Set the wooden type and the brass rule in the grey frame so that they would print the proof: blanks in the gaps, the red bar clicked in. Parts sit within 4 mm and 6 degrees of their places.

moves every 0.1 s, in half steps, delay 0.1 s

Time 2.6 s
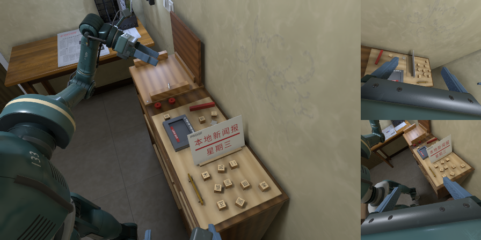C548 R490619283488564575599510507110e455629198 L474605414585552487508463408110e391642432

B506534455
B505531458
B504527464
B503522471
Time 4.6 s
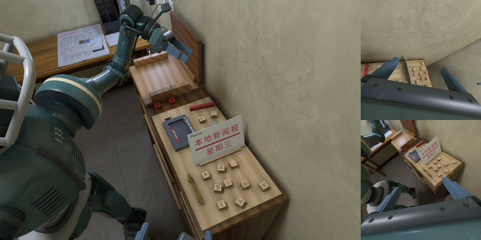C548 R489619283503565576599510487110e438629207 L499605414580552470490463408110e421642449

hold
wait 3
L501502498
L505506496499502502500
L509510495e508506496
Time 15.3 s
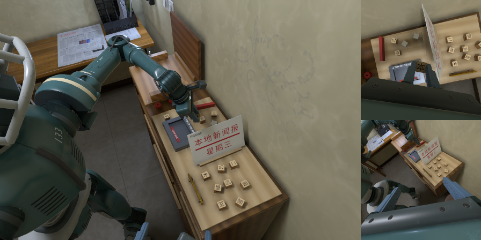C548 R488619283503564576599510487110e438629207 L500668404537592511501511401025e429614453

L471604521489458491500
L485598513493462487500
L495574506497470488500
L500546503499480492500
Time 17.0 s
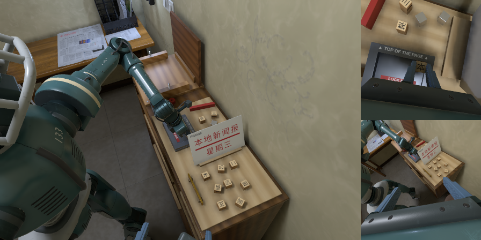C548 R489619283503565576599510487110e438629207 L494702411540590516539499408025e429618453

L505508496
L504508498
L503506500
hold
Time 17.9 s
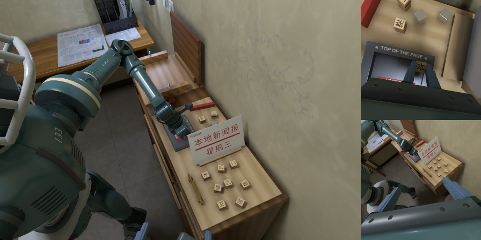C548 R488619283503565576599510487110e438629207 L495704410540590516539499408027e430620452

hold
L500494500
L500486500
L502470501
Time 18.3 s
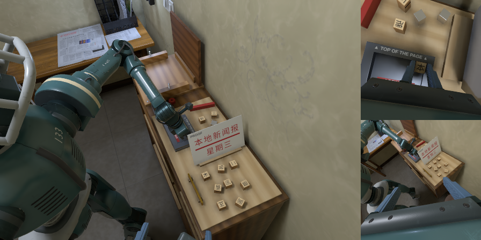C548 R489619283503565576599510487110e438629207 L495704410540590516539499408030e430620452

L502452501
L500428500499502502510
L498408499499506504500
L505394491498512509500
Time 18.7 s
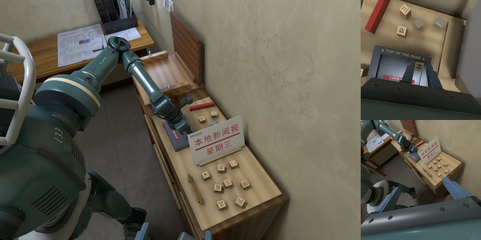C548 R489619283503565576599510487110e438629207 L495694410540590516539499408030e427616453

L514388478497516510500
L530396458498518506500
L550414432498520499500
L563446412496522495500e590532471
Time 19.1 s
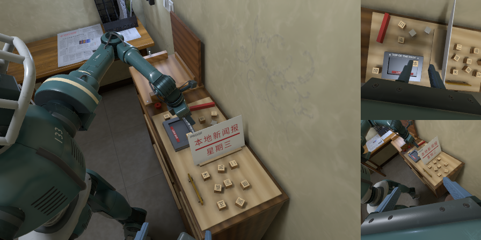C548 R488619283503565576599510487110e438629207 L498671405537592511529499404040e426613454

L571482401496522495500
L573516399498520496500
L565548403498520499500
L555574416499518502500
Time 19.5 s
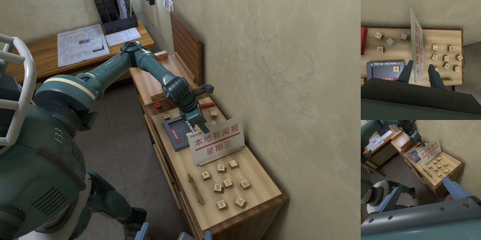C548 R489619283503565576599510487110e438629207 L512666386540591503514497401040e446621445

L543598432502518507500
L529610452504518511500
L516612469505520514500
L507596485502516514500
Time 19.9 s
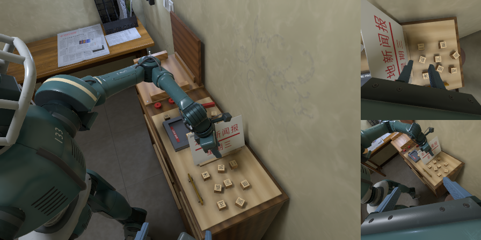C548 R489619283503565576599510487110e438629207 L521684371536593499500499400040e460631434

L501568493500510513500
L498538499499506507500
L497516500
L499504502
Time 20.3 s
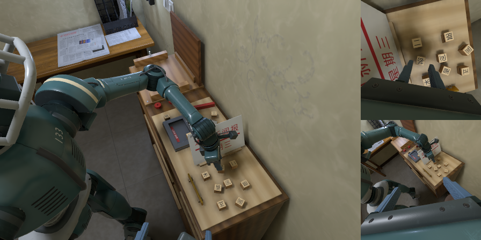C548 R489619283503565576599510487110e438629207 L522699369527596497492499400040e462636429

L500500500500500500500
hold
L503504500500498500500
L506512499500492500500
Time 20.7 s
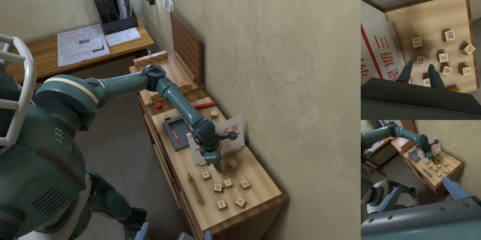C548 R489619283503565576599510487110e438629207 L522700369527596497491499400040e462636429

L507524498500490500500
L508532499502492501500e508508486
L508532499e507506488
L508522499
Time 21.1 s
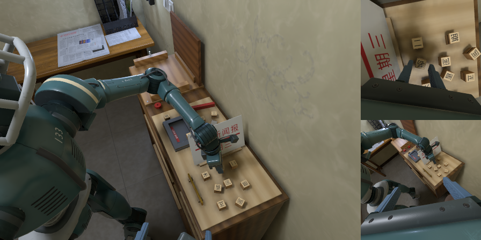C548 R489619283503565576599510487110e438629207 L524705369527596499497500400040e463638427

L504514501
hold
L500502500
L500500500500500500460
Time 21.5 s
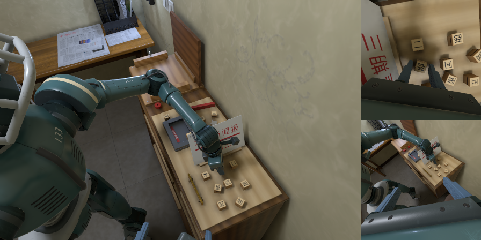C548 R489619283503565576599510487110e437628207 L525707369527596499497500400040e464639426

hold
hold
hold
hold
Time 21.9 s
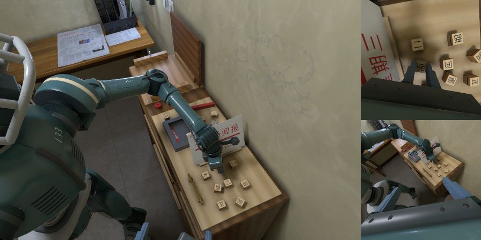C548 R489619283503565576599510487110e437628207 L525707369527596499497500400025e464639426

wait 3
L500492500
L500480500
L500460500
L500442500498496499500
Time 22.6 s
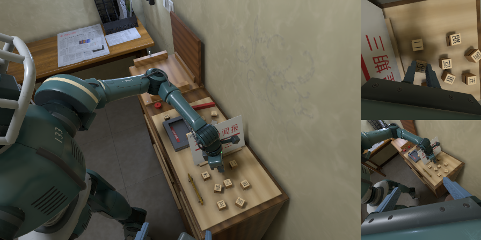C548 R489619283503565576599510487110e437628207 L525705369527596499497500400025e464638426

L498420506497486498500
L493404512494472495500
L486394525489456491500
L479392537484442488500
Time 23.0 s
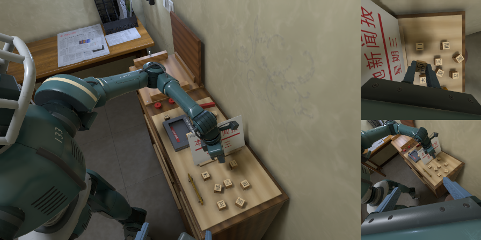C548 R489619283503565576599510487110e437628207 L524687370530595500511496401025e463633429

L471396551479434484500
L461406563477434484500
L452424579477434490500
L443442590481432495500
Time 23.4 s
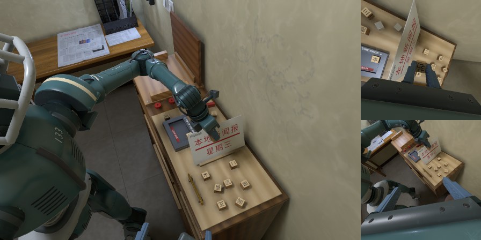C548 R489619283503564576599510487110e437629207 L517666382540592502553478418025e454625440

L437470598483432499500
L435498601484432501500
L437534595484432505500
L441564583484432511500
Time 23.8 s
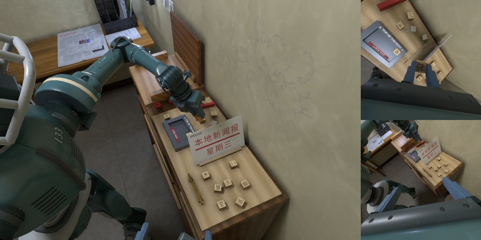C548 R489619283503564576599510487110e437629207 L503661402539592510584469456025e434616451

L450592565490430520500
L459606549494428528500
L469610534500428533500
L474602520506432535500
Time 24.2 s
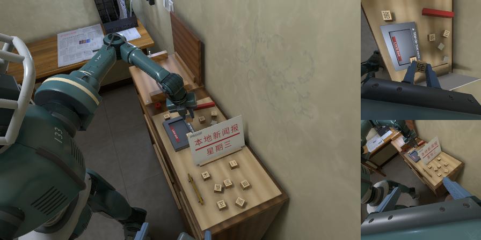C548 R489619283503565576599510487110e437628207 L493681415517597517598482506025e427614453

L483576509508448532500e562546475
L490548503509468525500
L497518500506484512500
hold
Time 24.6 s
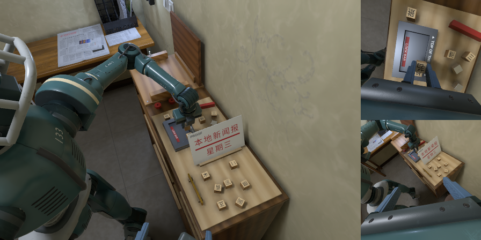C548 R489619283503565576599510487110e438629207 L490695417490597524593501537025e438623449

hold
L500500500
L500502500
L500510500
L498520499
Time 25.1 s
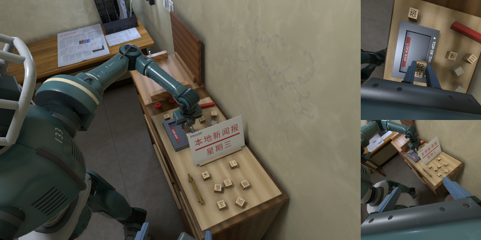C548 R489619283503565576599510487110e438629207 L490695417489596524592501539025e439623448

L500528497501500498500
L501530498
L501526498
L503520500
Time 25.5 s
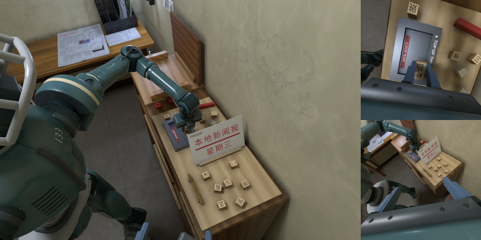C548 R489619283503565576599510487110e438629207 L490700417490596525592500539025e440625448

L505512496
L508508496
L504508498
L503510500
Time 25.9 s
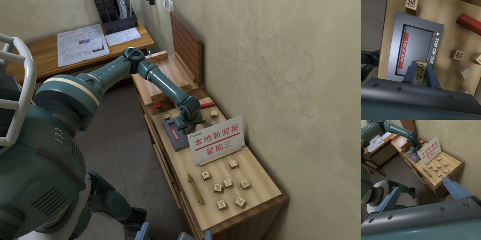C548 R489619283503565576599510487110e438629207 L491703416490596525592500539025e441627447

hold
hold
hold
L501504498498500499510
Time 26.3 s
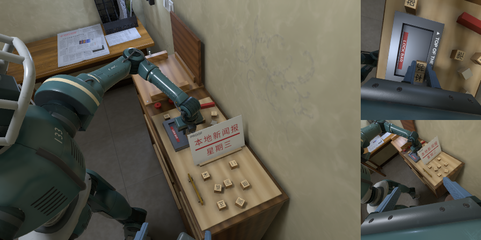C548 R488619283503565576599510487110e438629207 L491704416490596525592500539025e442627447

L501504498498500499505
L500500500500500500500
L500490500
L500482500
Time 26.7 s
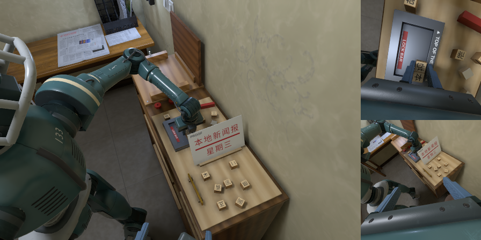C548 R489619283503565576599510487110e438629207 L491705416490596525592500538030e442627447

L502470501
L502462501500504497510
L506470499495518486500
L509486502492534474500
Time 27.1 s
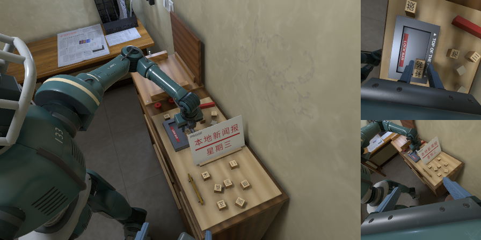C548 R489619283503565576599510487110e438629207 L492698416492597524593498536039e441625448

L520492513497554465500
L529490528502572461500
L532490534510578470500
L531494539517578481500
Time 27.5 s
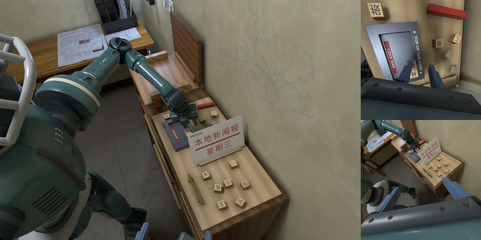C548 R489619283503564576599510487110e438629207 L496696420526595520597475495040e430618452

L529500538525574497500
L524504541529572508500
L521506539528572516500
L519508537525572520500
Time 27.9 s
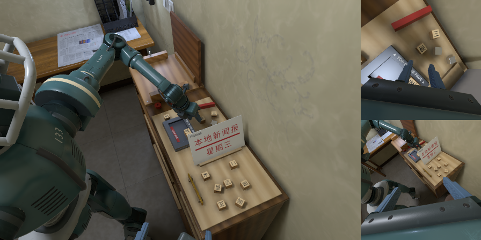C548 R489619283503565576599510487110e438629207 L502696428536591519579480442040e425614454

L520512533522570514500
L518514529519566507500
L513514520513552503500
L508510509507534498500
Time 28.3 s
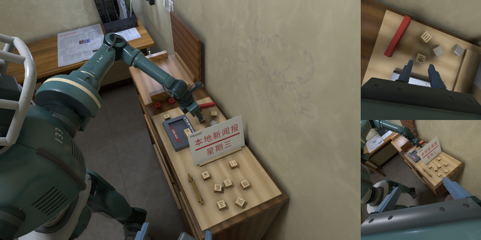C548 R489619283503565576599510487110e438629207 L505699435537592516544498410040e425614454

L503506502502518497500
hold
hold
hold
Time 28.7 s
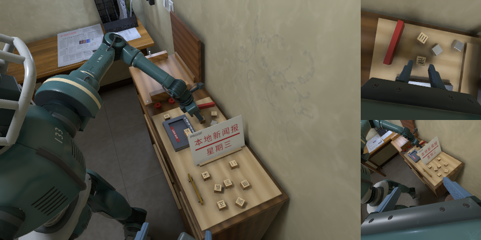C548 R489619283503565576599510487110e438629207 L506700435539591513533499406040e424614454

L504508501500502500500
L508518503
L512526504499502502500
L514530505499502502500
L512526504
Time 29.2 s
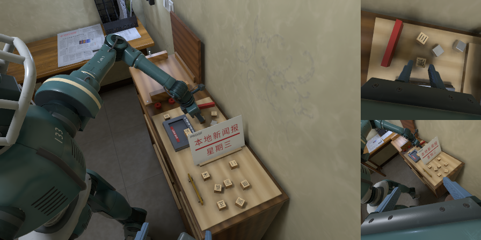C548 R489619283503565576599510487110e438629207 L508703436539591512532499405040e426615454

L509518502
hold
L500502500
hold
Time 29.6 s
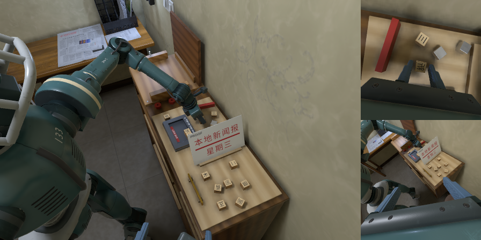C548 R489619283503565576599510487110e438629207 L510707436539591512531499405040e428618453

L500500500500500500460
L500500500
hold
hold
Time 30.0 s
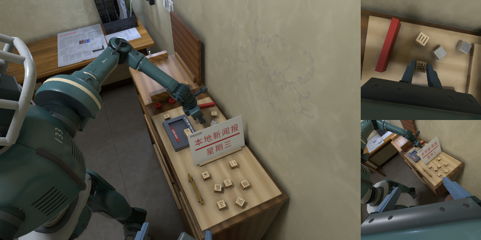C548 R489619283503565576599510487110e438629207 L510707437539591512531499405026e428618453

hold
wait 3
L500492500
L500482500
L500470500
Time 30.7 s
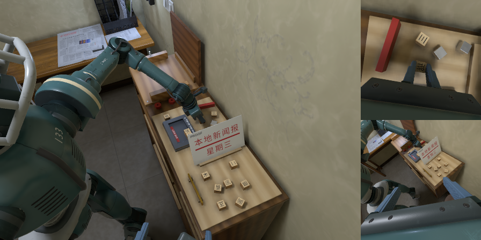C548 R489619283503565576599510487110e438629207 L509706437539591512531499405025e428618453

L500464500502498501500
L499470502500484503500
L497480500498468503500
L488482493491450498500
